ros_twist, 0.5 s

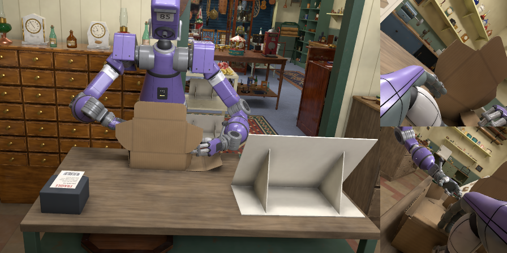R 458 -103 68, 1 31 -95, 5 95 31, 30, tips 15 26 124, 24 70 125, 6 71 125, -10 41 62. L 461 127 79, -3 -100 -8, -100 4 -8, 68, tips 20 -7 125, 24 -89 126, 8 -90 126, -10 -41 65. Base. Camera 1776 22 630, -94 7 -33, 5 100 7

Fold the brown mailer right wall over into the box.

right_twist: {linear: {x: -0.001, y: -0.010, z: -0.004}, angular: {x: 0.03, y: 0.00, z: 0.00}}
right_gripper: {position: 0.011}
right_thumb: {thumb_x: 0.001, thumb_y: 0.001, thumb_z: -0.001}
right_index: {index_x: -0.001, index_y: -0.003, index_z: 0.000}
right_middle: {middle_x: 0.000, middle_y: -0.004, middle_z: 0.000}
right_ring: {ring_x: 0.000, ring_y: 0.000, ring_z: 0.000}
left_twist: {linear: {x: 0.000, y: 0.000, z: 0.000}, angular: {x: 0.00, y: 0.00, z: 0.00}}
left_gripper: {position: 0.069}
left_thumb: {thumb_x: 0.000, thumb_y: 0.000, thumb_z: 0.000}
left_index: {index_x: 0.000, index_y: 0.000, index_z: 0.000}
left_middle: {middle_x: 0.000, middle_y: 0.000, middle_z: 0.000}
left_ring: {ring_x: 0.000, ring_y: 0.000, ring_z: 0.000}
cmd_vel: {linear: {x: 0.000, y: 0.000}, angular: {z: 0.000}}
